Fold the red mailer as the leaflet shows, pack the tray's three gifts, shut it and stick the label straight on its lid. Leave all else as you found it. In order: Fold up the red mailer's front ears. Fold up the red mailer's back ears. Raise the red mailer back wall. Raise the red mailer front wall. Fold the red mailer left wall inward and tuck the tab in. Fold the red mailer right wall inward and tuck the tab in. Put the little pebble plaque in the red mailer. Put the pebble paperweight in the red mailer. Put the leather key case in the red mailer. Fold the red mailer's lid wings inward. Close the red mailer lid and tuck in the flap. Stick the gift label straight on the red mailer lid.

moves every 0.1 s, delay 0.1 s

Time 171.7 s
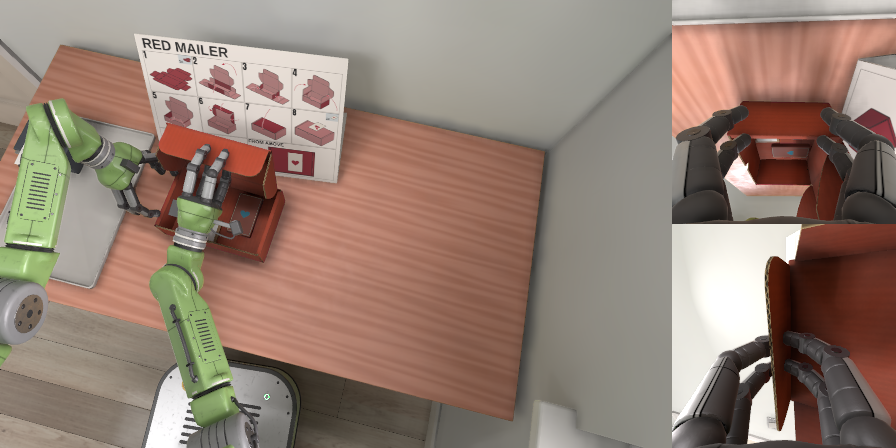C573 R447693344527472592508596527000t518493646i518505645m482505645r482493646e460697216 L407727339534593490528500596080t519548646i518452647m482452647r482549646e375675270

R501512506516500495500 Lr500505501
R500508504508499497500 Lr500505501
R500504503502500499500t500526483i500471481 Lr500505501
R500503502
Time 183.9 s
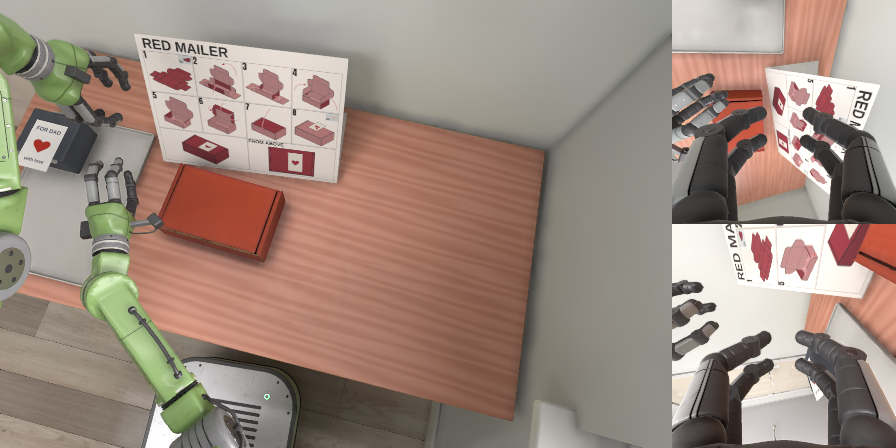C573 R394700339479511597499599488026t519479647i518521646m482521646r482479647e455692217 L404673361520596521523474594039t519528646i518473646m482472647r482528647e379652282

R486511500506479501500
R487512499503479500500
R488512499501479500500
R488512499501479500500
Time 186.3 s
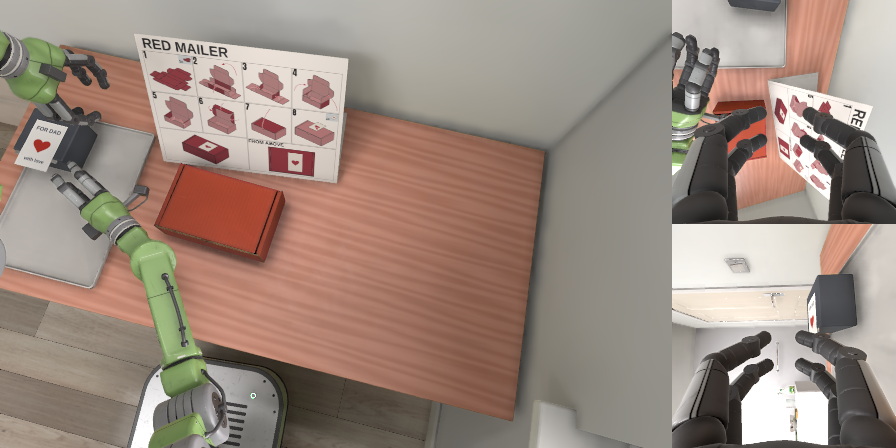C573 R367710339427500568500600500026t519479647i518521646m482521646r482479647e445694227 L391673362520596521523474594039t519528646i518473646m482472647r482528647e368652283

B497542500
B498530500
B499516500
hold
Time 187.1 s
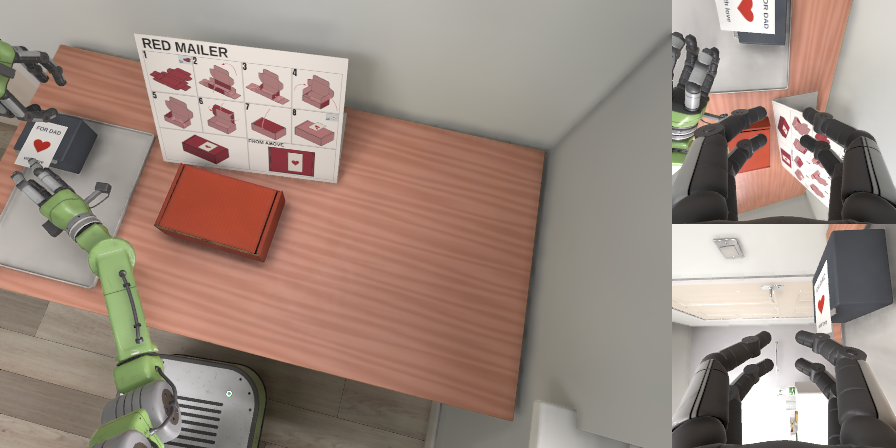C573 R351710340427499568499600500026t519479647i518521646m482521646r482479647e426694228 L375672363520596521523474594039t519528646i518473646m482472647r482528647e349652284

hold
hold
hold
hold
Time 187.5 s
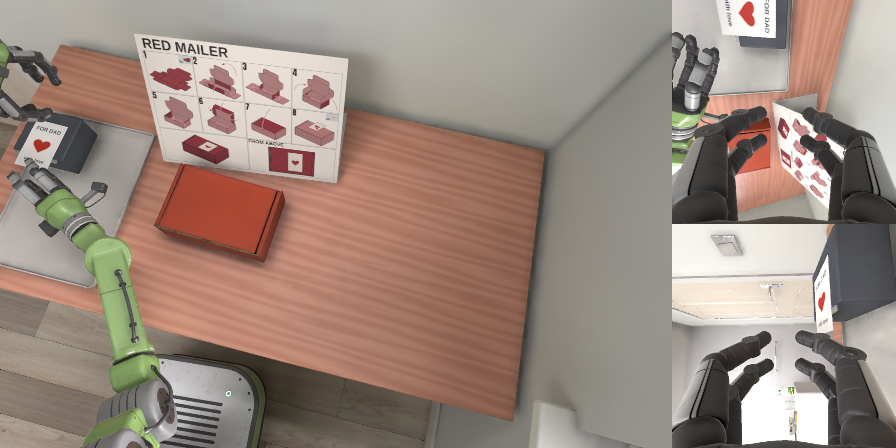C573 R349710340427500568500600500026t519479647i518521646m482521646r482479647e425694228 L373673363520596521523474594039t519528646i518473646m482472647r482528647e349652284

R501501499e500508501
R499511500
R496522502
R494528503
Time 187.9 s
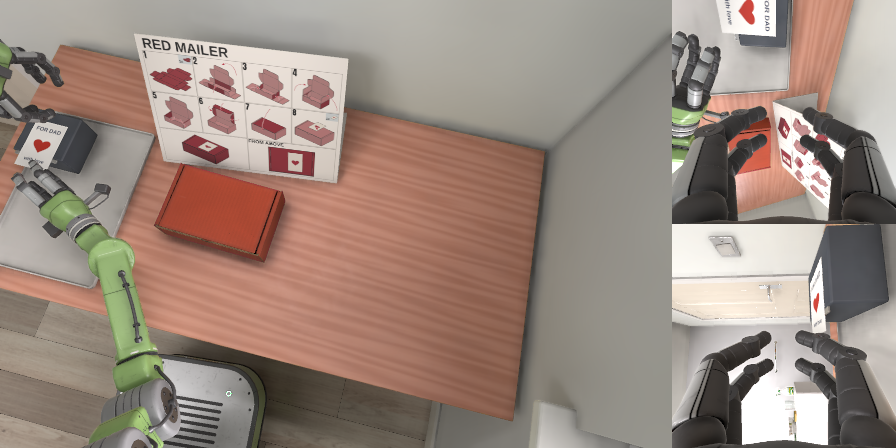C573 R349713341427500568500600500026t519479647i518521646m482521646r482479647e425696228 L373673363520596521523474594039t519528646i518473646m482472647r482528647e349653285

R494533504
R493526507
R490515510
R488508511
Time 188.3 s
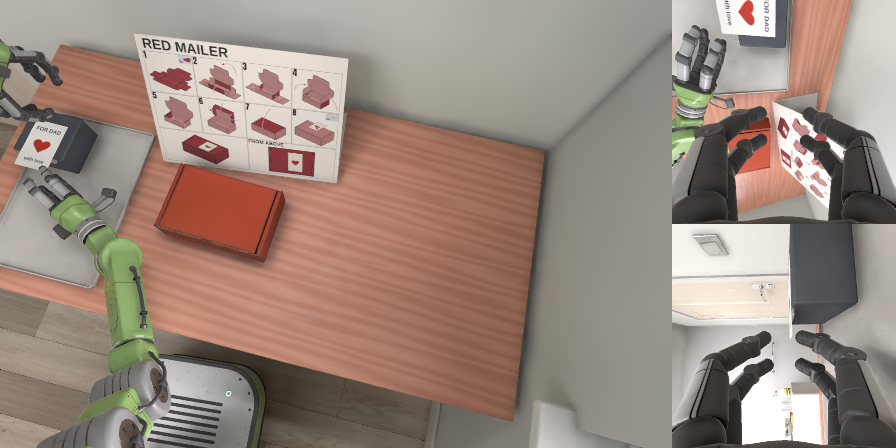C573 R346725344427499568500600500026t519479647i518521646m482521647r482479647e421694236 L373673363520596521523474594039t519528646i518473646m482472647r482528647e349653285

R487503511
R487501511
R489500509
R494499505
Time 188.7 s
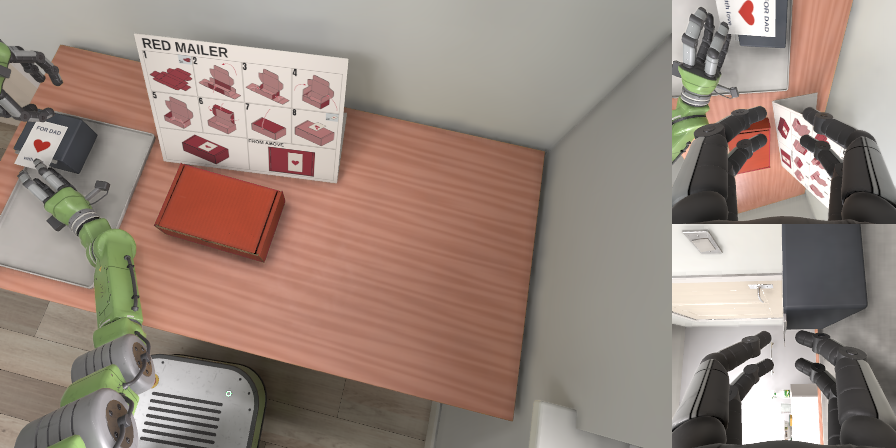C573 R340727349427499568500600500026t519479647i518521646m482521646r482479647e416688245 L373673363520596521523474594039t519528646i518473646m482472647r482528647e349653285

hold
R501499499
hold
Rt500503500i500498500m500497500r500503500
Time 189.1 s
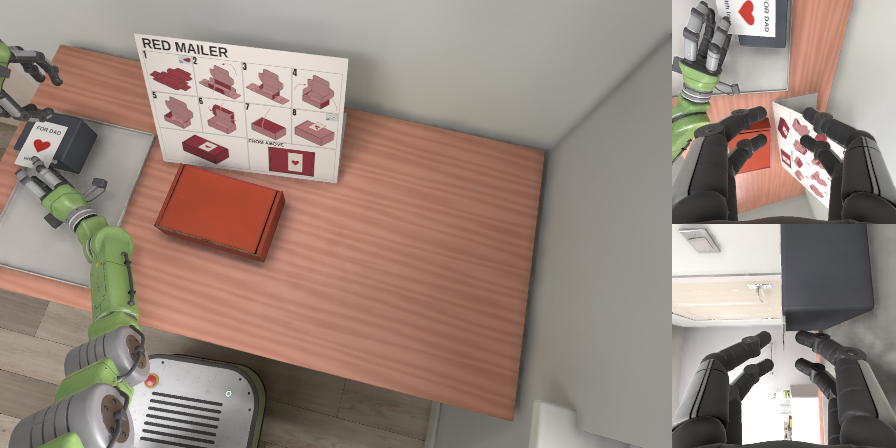C573 R339727350427500568500600500026t519479647i518521646m482521646r482479647e414686248 L373673363520596521523474594039t519528646i518473646m482472647r482528647e349653285

Rt500506500i500496500m500495500r500505500
Ri500496500r500505500
Rt500506500i500496500m500495500r500505500
Rt500506500i500496500m500495500r500505500
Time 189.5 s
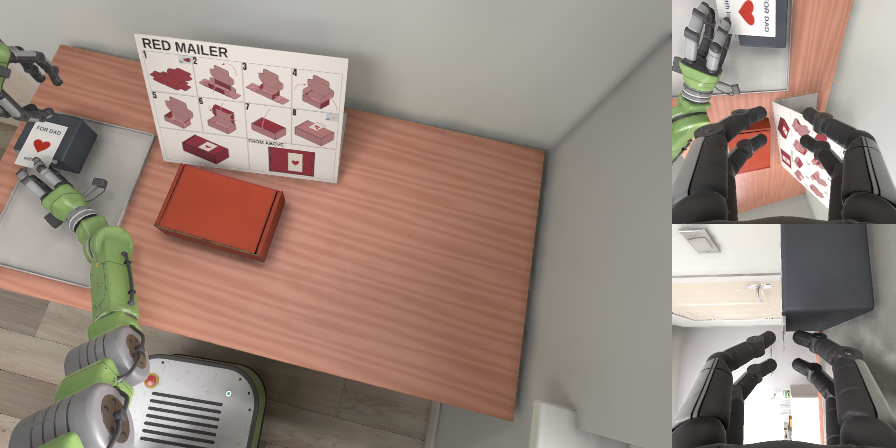C573 R339727350427500568500600500017t519484647i518517646m482517647r482484647e414686248 L373673363520596521523474594039t519528646i518473646m482472647r482528647e349653285

Rt500506500i500496500m500495500r500505500
Rt500506500i500496500m500495500r500505500
Rt500506500i500496500m500495500r500505500
Rt500505500i500496500m500495500r500505500
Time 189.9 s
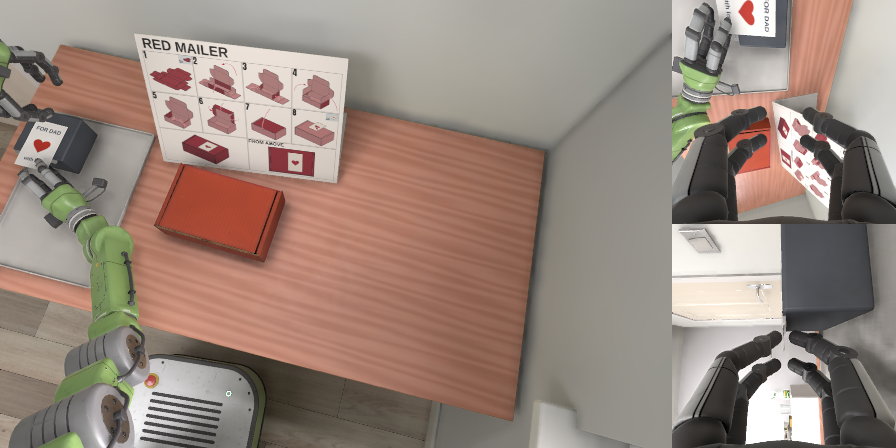C573 R339727350427500568500600500005t519492647i518513646m482511647r482489647e414686248 L373673363520596521523474594039t519528646i518473646m482472647r482528647e349653285

Rt500501500i500496500m500495500r500505500
Ri500495500m500495500r500505500
Ri500495500
Rt500500499i500495500
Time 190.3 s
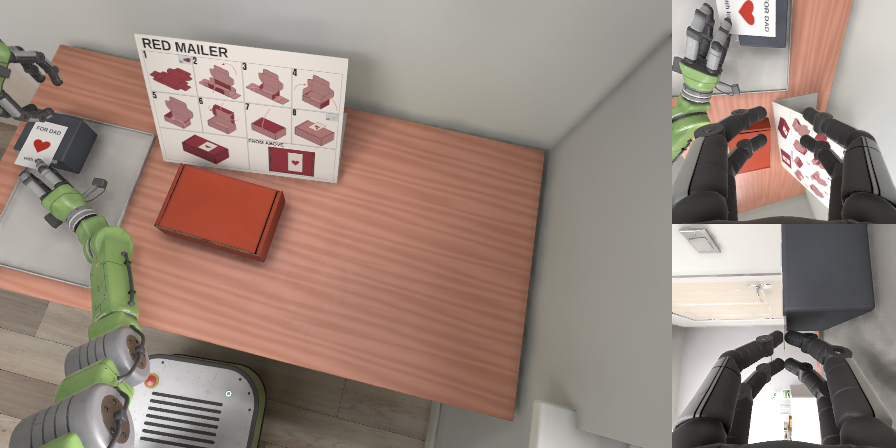C573 R339727350427500568500600500000t519493647i518508647m482507647r482493648e414686248 L373673363520596521523474594039t519528646i518473646m482472647r482528647e349653285

Rt500509496i500491496m500489494r500511494
Rt500519491i500479488m500476486r500525486
Rt500526485i500469478m500465476r500535476
Rt500525484i500468477m500465475r500535475
Ri500467477r500535475
Rt500524485
hold
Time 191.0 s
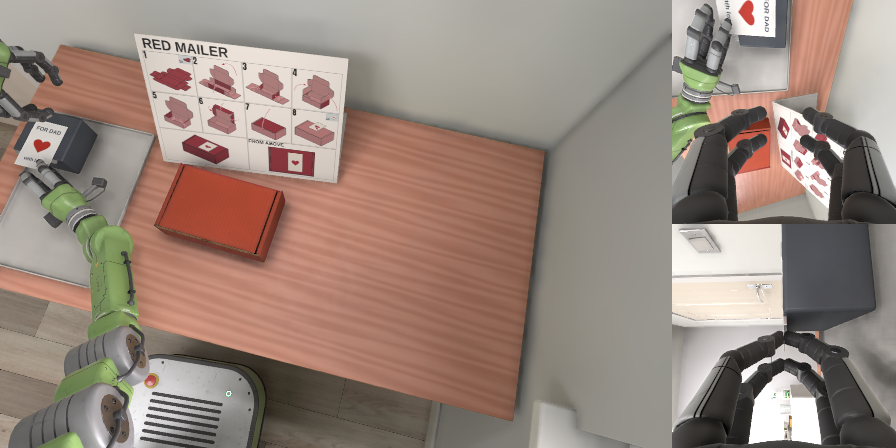C573 R339727350427500568500600500000t519496646i518506646m482505646r482495646e414686248 L373673363520596521523474594039t519528646i518473646m482472647r482528647e349653285

hold
R501491498
R501482498
R501474498
R501470497
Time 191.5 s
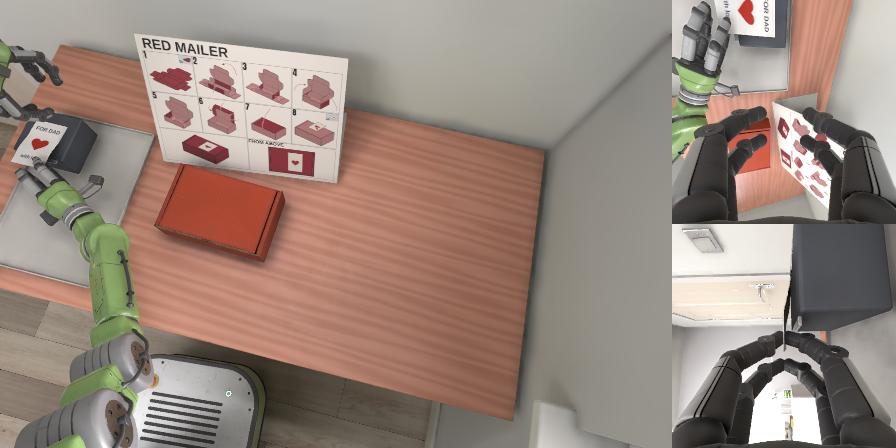C573 R339723350427500568500600500000t519496646i518506646m482505646r482495646e415688246 L373673363520596521523474594039t519528646i518473646m482472647r482528647e349653285

R501467498
R502468499
R504470499500500501500
R509472497499500501500
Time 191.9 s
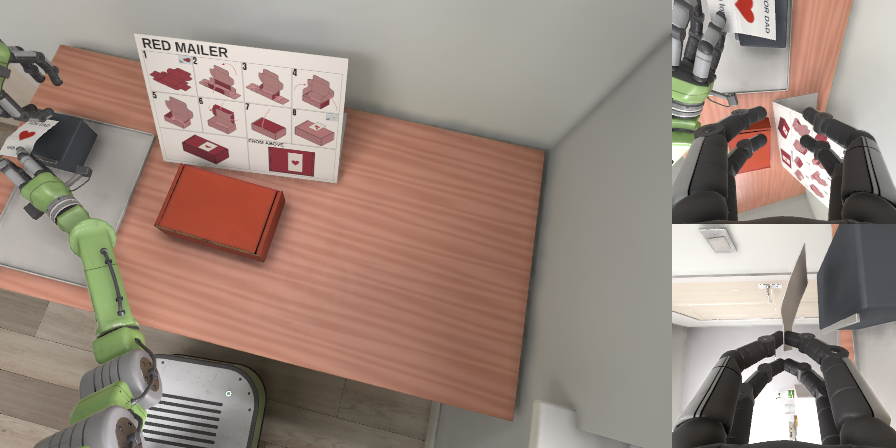C573 R339709349427500568500600500000t519496646i518506646m482505646r482495646e418691240 L373673363520596521523474594039t519528646i518473646m482472647r482528647e349653285

R524480493497500501500
R539488489495500502500
R552495485493500503500
R560498484492500503500
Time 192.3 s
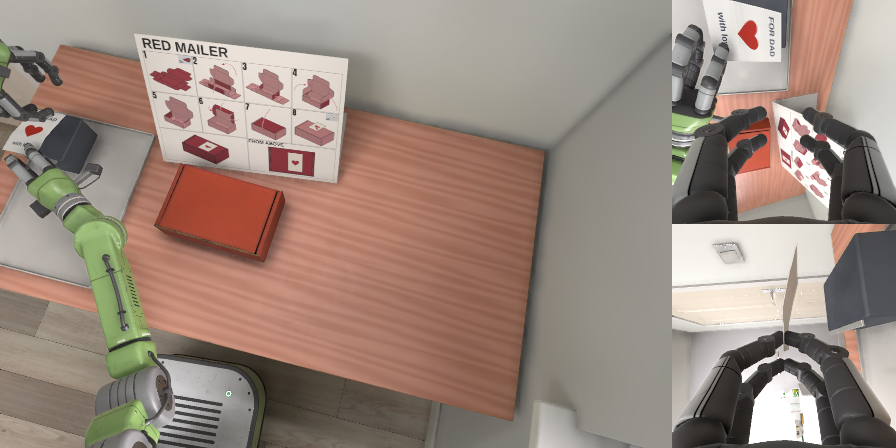C573 R351702347427503568498600494000t519496646i518506646m482505646r482495646e424694233 L373673363520596521523474594039t519528646i518473646m482472647r482528647e349653285

R563500484492500503500
R563500484492500503500 L501500498
R562500483492500503500 L506503497
R562500483492500503500 L514506495
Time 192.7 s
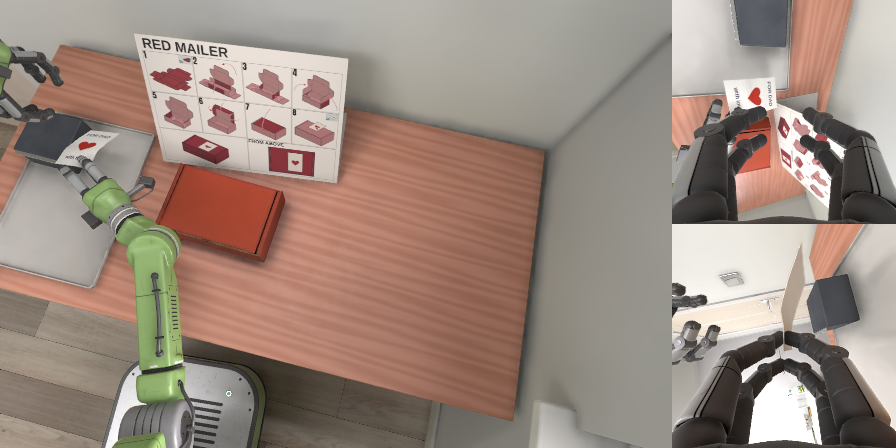C573 R379703340427509568495598482000t519496646i518506646m482505646r482495646e432696222 L374673363520596521523474594039t519528646i518473646m482472647r482528647e349653285

R562500482492500503500 L525512491
R562499480492500503500 L536518487500500501500
R562500479492500502500 L544522485
R561500479492500502500 L549524484501500501500
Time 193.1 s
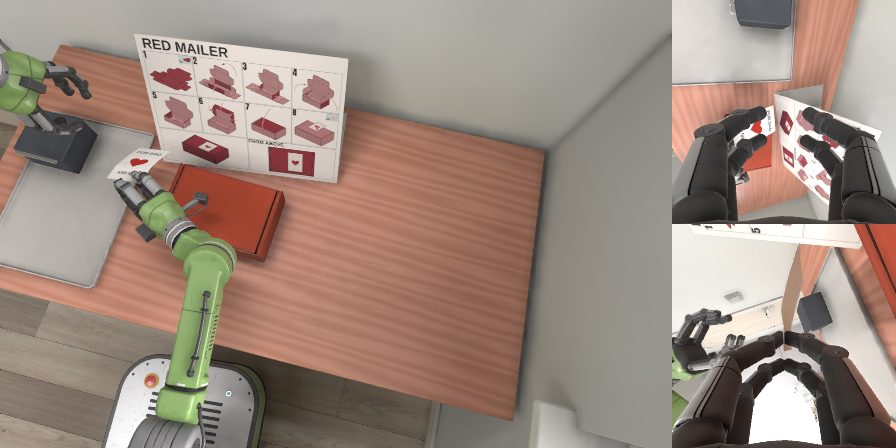C573 R406703332427515567491595469000t519496646i518506646m482505646r482495646e436696215 L386679359519596521523475594039t519528646i518473646m482472647r482528647e354657282

R561500479492500503500 L551525483501500501500
R560500479492500503500e512501509 L550525483501500501500e514506494
R556499481492499502500e508501507 L546522485e522507491
R550499482493499502500 L539520486501500501500
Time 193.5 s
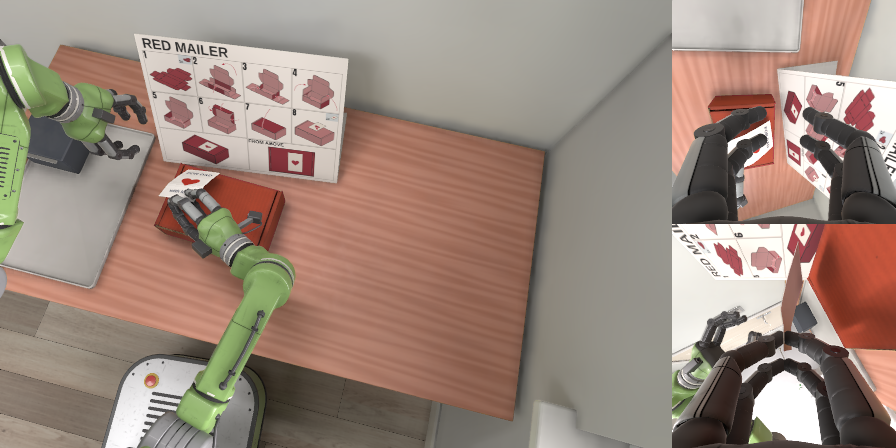C573 R432703323427520565488590458000t519496646i518506646m482505646r482495646e439696215 L408691353517596522523475594039t519528646i518473646m482472647r482528647e364662277

R537498487495499502500 L528513490
R523499492 L518509493
R510499496499500500500 L507503497
R502499498 L500501498
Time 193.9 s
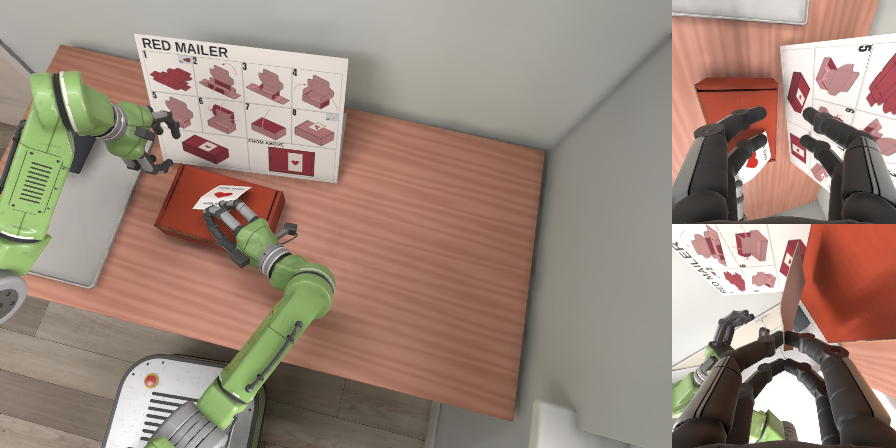C573 R447704319426523564486587452000t519496646i518506646m482505646r482495646e444695219 L420696349516596522524474594039t519528646i518473646m482472647r482528647e371664275

L498499499
hold
hold
hold
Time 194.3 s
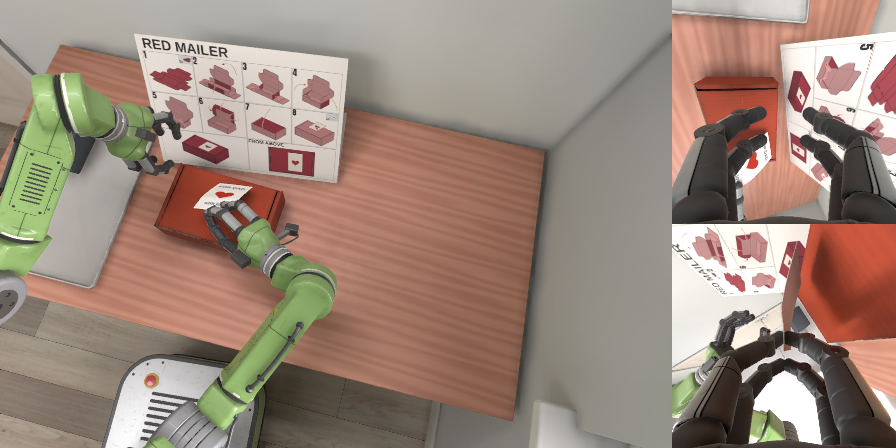C573 R447703319426523564486587452000t519496646i518506646m482505646r482495646e445695219 L420696349517596523523474594039t519528646i518473646m482472647r482528647e371665275

R499499500 L498499499
R498499500 L497499499
R497499500
hold
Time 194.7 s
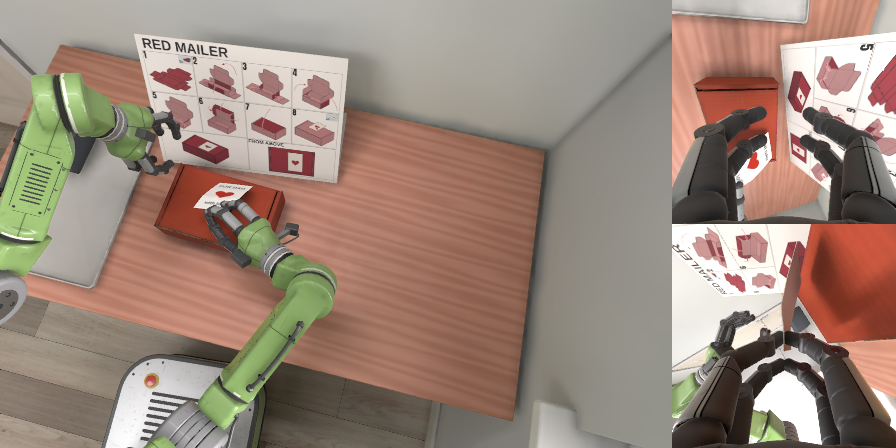C573 R447704319426523563486587452000t519496646i518506646m482505646r482495646e445695219 L420696349517596523523474594039t519528646i518473646m482472647r482528647e371665275

hold
hold
R500502500501501502500 L510506500501500501500
R500504501502503505500 L521512501502500501500
R500507501502505508500 L527515502503500501500
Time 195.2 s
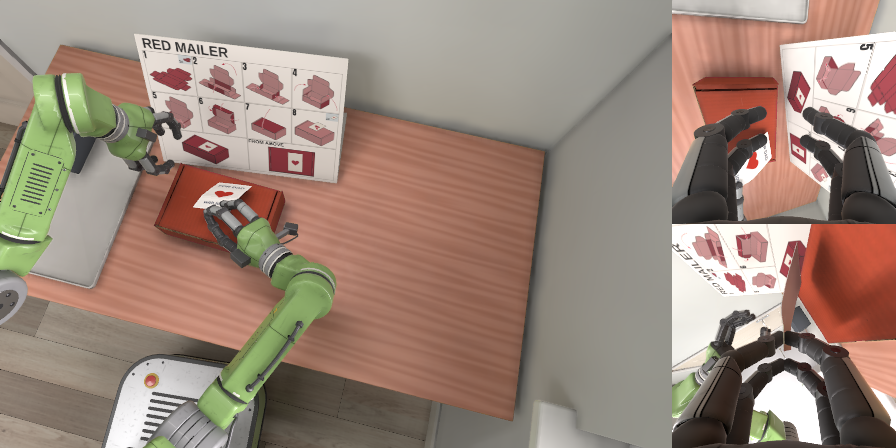C573 R447704319426522564485587452000t519496646i518506646m482505646r482495646e445695219 L421697350516596523524474593039t519528646i518473646m482472647r482528647e372664275

R500509501502505509500 L527516502504500502500
R499508501502505508500 L525514501
R499505501502504506500 L519511501503500500500
L510505500
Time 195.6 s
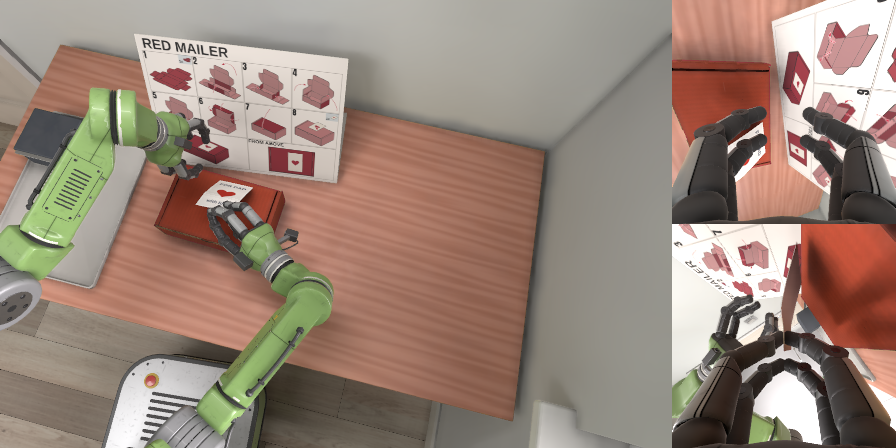C573 R447707320429512570471585456000t519496646i518506646m482505646r482495646e443696217 L433704351513596527525471592039t519528646i518473646m482472647r482528647e378662275

L502501499501500500500
hold
hold
R499502499501501501500 L506503497502500500500
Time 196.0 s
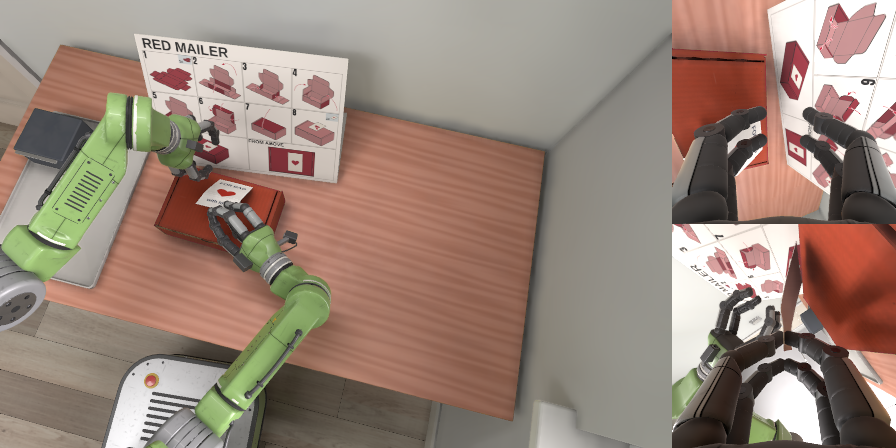C573 R447708320430509571468585458000t519496646i518506646m482505646r482495646e442697216 L436706352513595528525469592039t519528646i518473646m482472647r482528647e380662275

R499505498 L515508496503500501500
R499507497500500500500 L521512494503500501500
R499506497499499499500 L525513493504500501500
R498506496499497496500 L522513494504500501500
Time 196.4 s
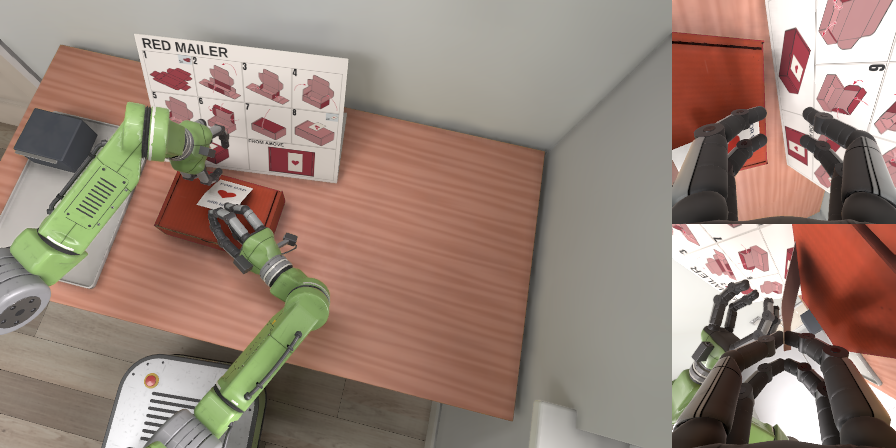C573 R447710320430508571467585458000t519496646i518506646m482505646r482495646e442697216 L442709350512594531525467591039t519528646i518473646m482472647r482528647e383661273

R497507494498496493500 L517512494503500501500
R496508493498495492500 L510511495502500500500
R496509493498495492500t500523486i500467476 L505510495
R497508494498496493500 L501509496501500500500
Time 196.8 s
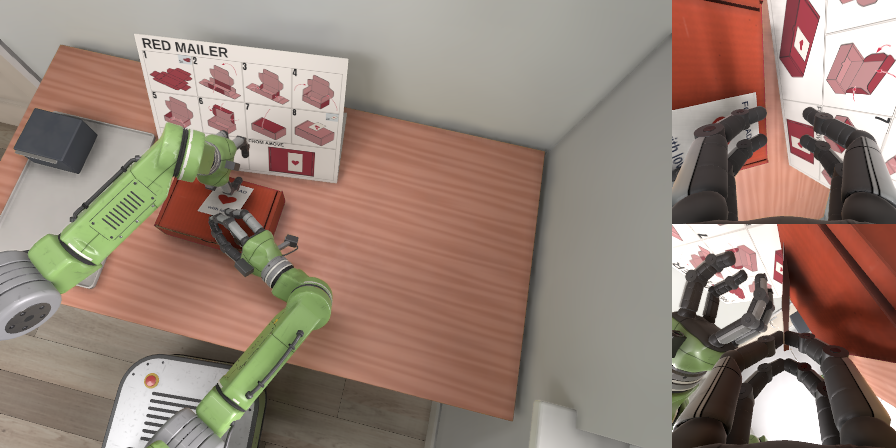C573 R447713318428515567476586455000t519496646i518506646m482505646r482495646e443697216 L450715349510593535525463590039t519528646i518473646m482472647r482528647e388658272

R498506494498497494500 L500509497
R499504496499498496500 L499510496
L498510496
L498509496
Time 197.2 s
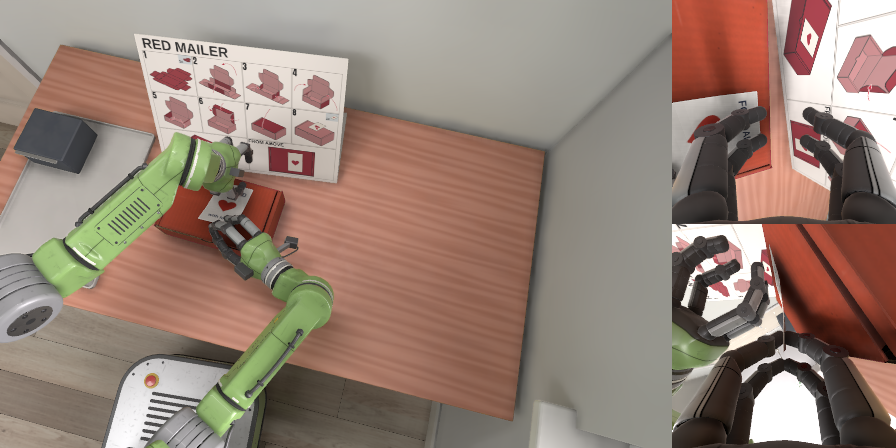C573 R446717316426523563486587452000t519496646i518505646m482505646r482495646e443696216 L451720347510593536526463589039t519528646i518473646m482472647r482528647e389659271

L498508497
R498500499 L497506496
L497505495
R499501499 L497506493i500498501
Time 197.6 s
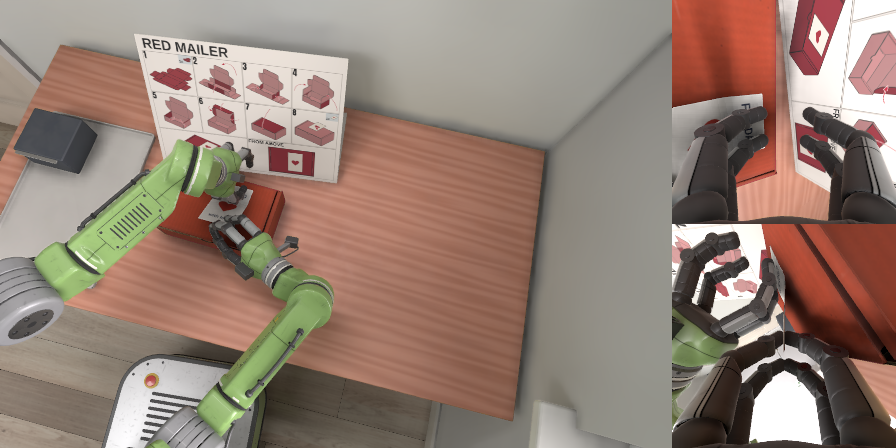C573 R446717316426523563486587452000t519496646i518505646m482505646r482495646e443696217 L450723346510593536526463589038t519528646i518474646m482474646r482528647e388661270

R499501500 L496507493m500496501
R500501501 L496507493i500494502m500494501
L496507494m500492502
L496507495i500491502m500490502
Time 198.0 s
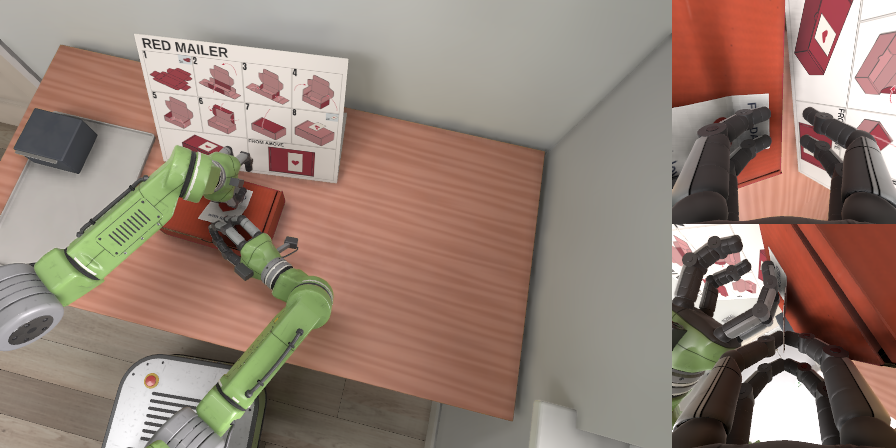C573 R446718316426523563486587452000t519496646i518505646m482505646r482495646e443696217 L450724344510593536525462589034t519528646i518478645m482478645r482528647e387663269

Li500489503m500489503
Li500488503m500488503
Li500487503m500487503
Rt500518490i500474483m500473483r500528483 Li500486503m500486503
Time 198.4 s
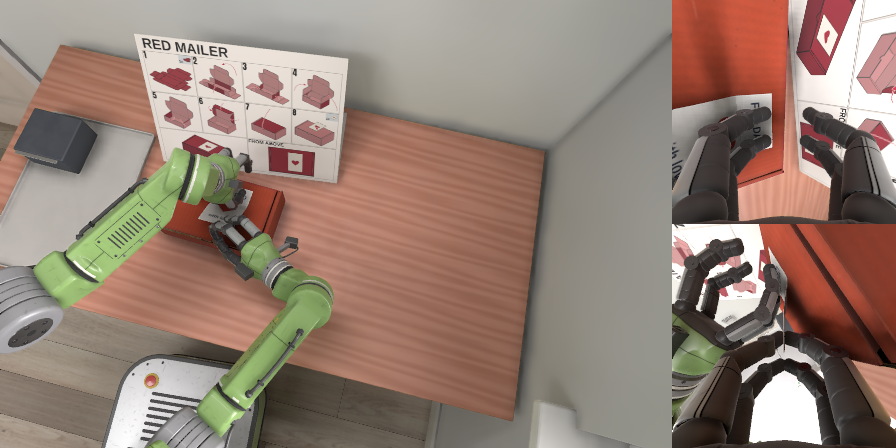C573 R446718316426523563486587452000t518496646i518505646m482505646r482495646e443696217 L450723344510592537525462589034t519528646i518478645m482477645r482528647e387664268

R499500500t500506497i500490495m500490495r500510495 Li500485503m500485503
Rt500499500i500501500m500501500r500499500 Li500484503m500484503
Rt500499500m500501500r500499500 Li500483503m500484503
Rt500498500i500502500m500501500r500499500 Li500483503m500483503
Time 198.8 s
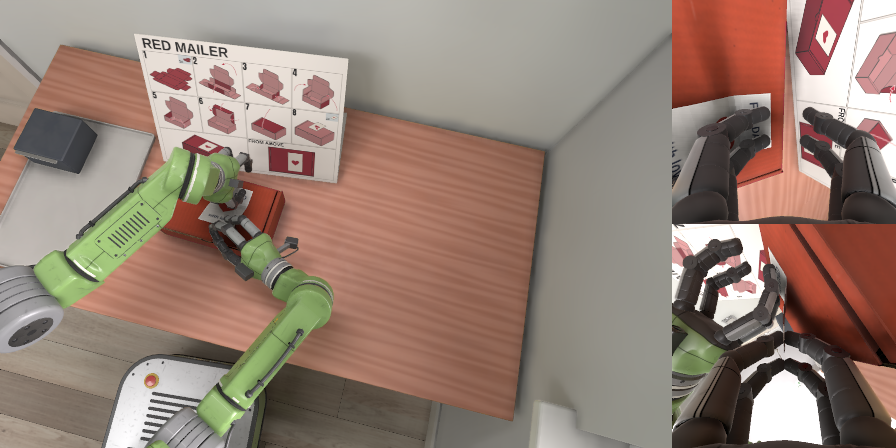C573 R446718316426523563486587452000t518494646i518506646m482507647r482494647e443696217 L450723344511592537525462589036t519528646i518476646m482476646r482528647e387664268

Rt500498500i500502500m500501500r500499500 Li500482503m500483503
Rt500495499i500506500m500505499r500494499 Lm500482503
Rt500489500i500514501m500510500r500489500 Li500481502
Rt500490500i500518501m500510500r500489500 Li500481502m500482502
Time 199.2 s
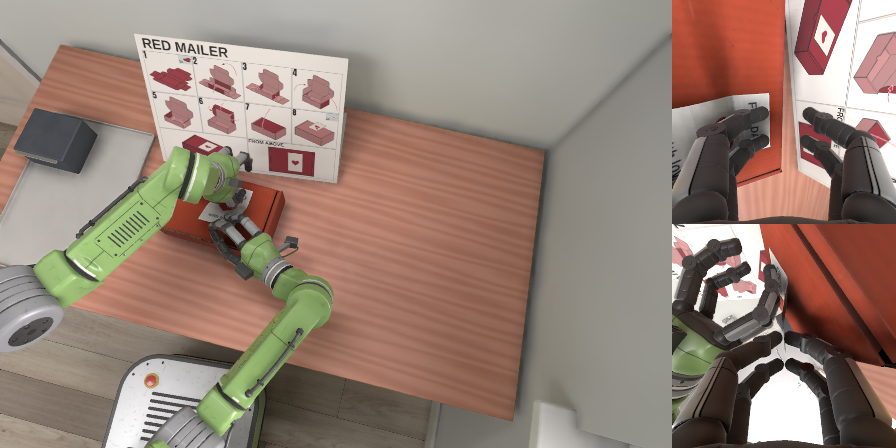C573 R446717316426523563486587452002t518490646i518508645m482510646r482490646e443696217 L450723344511592537525462589037t519528646i518475646m482475646r482528647e387664268

Ri500519501m500508500 Li500481502m500481502
Ri500518501m500504500
Ri500517501 Li500482502
Ri500517501
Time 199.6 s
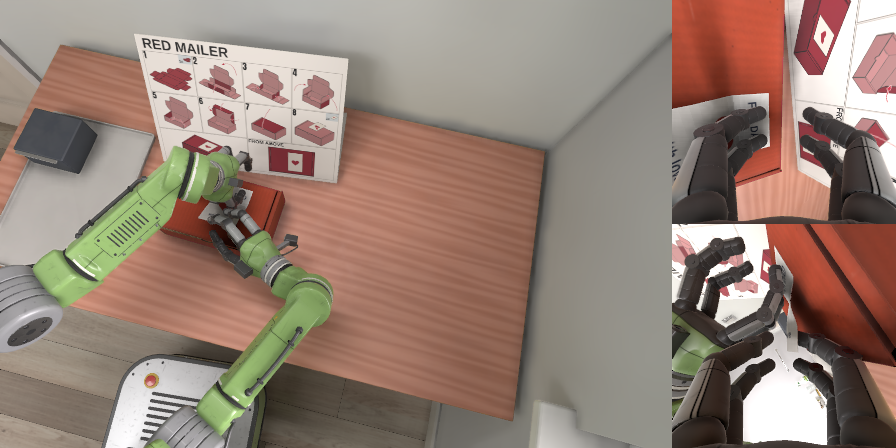C573 R446716317426524563487587452019t518481646i518516645m482519646r482481647e443696217 L450723344511592537525462589040t519528646i518472646m482472646r482528647e387664268

Ri500517501
R499504496
R499504495i500516501
R499505494
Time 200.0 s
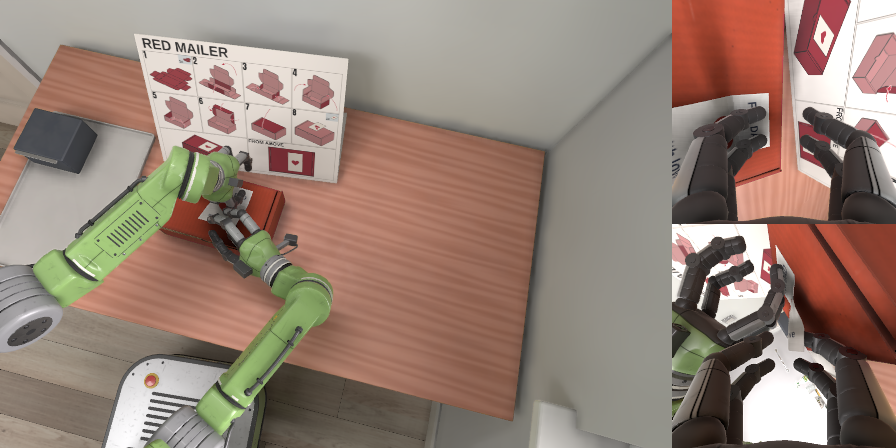C573 R446716316426524563487587452024t518481646i518521646m482519646r482481647e443696217 L450723344511592537525462589040t519528646i518472646m482472646r482528647e387664268

R498505491i500513501
R497505488
R496505486i500510500
R495505485 Li500487503m500488503
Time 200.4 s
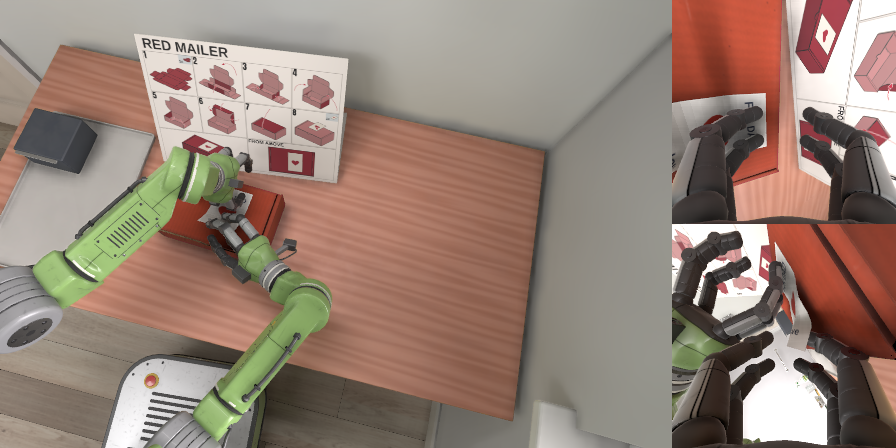C573 R445716313426524563488587452028t518481646i518526648m482519646r482481647e442696215 L450722343511593536525462589044t519528646i518468646m482467646r482528647e387664268

R495504484i500507500 Li500490503m500491503
R498503484i500507500 L495514499i500493503m500494503
R508499485i500507501 L494513494i500495502m500496502
R522495487500501501500i500506501 L492512488i500495502m500496502
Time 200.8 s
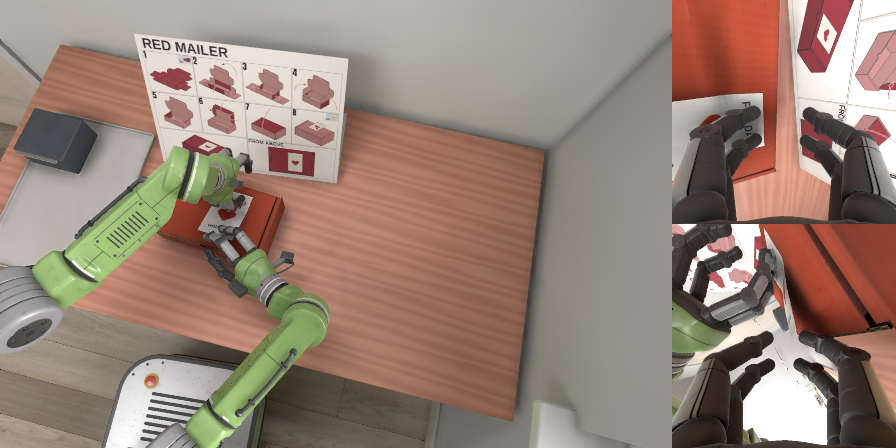C573 R444716307426524563487587452030t518481646i518527647m482519646r482481647e439697211 L450722343511593535525463589045t519528646i518466648m482466648r482528647e388663269

R539489496500505501500i500494500 L490511482i500494501m500495501
R550486504500510500500i500490500 L488510475i500492501m500493501
R555484507500512500500 L488509472
R557484508500512500500 L489508471
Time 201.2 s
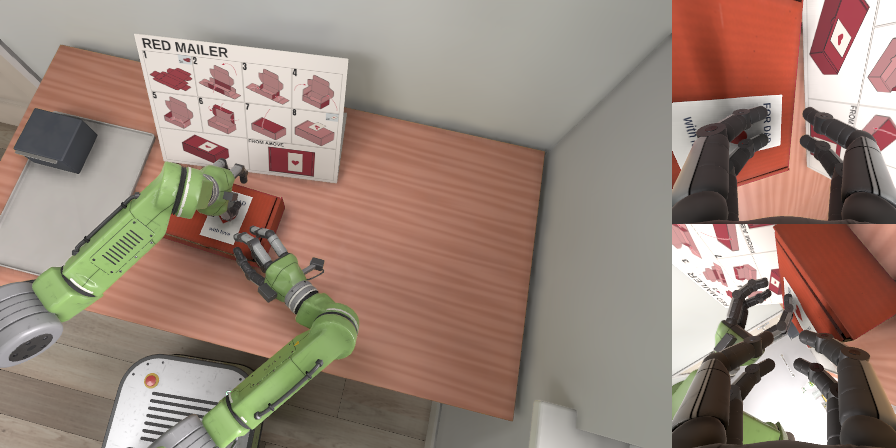C573 R463712307433523570481587453026t518481646i518523647m482519646r482481647e443696214 L448723336511593536525462589038t519528646i518474647m482474647r482528647e384671263

R556485509500512500500i500497499 L490508472i500488502m500489502
R551487509500512499500 L490509473i500487502m500488502
R540489507500510499500 L490509474i500486502m500487501
R528492505500507499500 L490507476m500486501
